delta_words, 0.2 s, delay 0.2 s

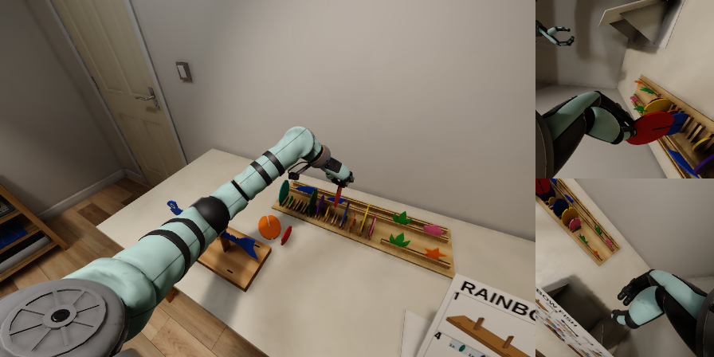R 538 248 151, -25 87 -43, 44 50 75, 18, tips 13 24 104, 18 55 105, 3 55 105. L 197 413 486, 31 86 41, -85 5 53, 1, tips 13 -32 104, 18 -45 105, 3 -45 105. Base. Head 30 33. Camera 1403, -3 62 78, 100 5 0

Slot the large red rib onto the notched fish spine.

R right 0 tipaway 0 close 1t500500500i500500500m500500500 L left 65 up 56 near 14 tipaway 0 close 1t500497499i500503499m500502499 B500500500
